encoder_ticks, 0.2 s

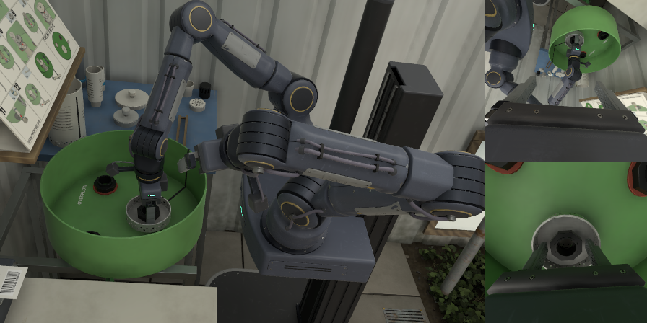R joints -16 61 21 97 -52 48 -123, 418 41 806, 0 0 -100, 25 -97 0, 70. L joints -36 -33 -35 107 1 85 -68, 274 272 1182, 26 -63 -73, 93 38 0, 110. Torso joints 506. Base. Camera 307 965 1749, -9 -77 -63, -99 1 13
1866,2744,2286,3148,1460,2596,652,70,1642,1669,1652,3260,2060,3015,1276,110,506,0,0,2048

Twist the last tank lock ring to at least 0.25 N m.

1866,2744,2285,3148,1462,2596,655,42,1642,1669,1652,3260,2060,3015,1276,110,506,0,0,2048
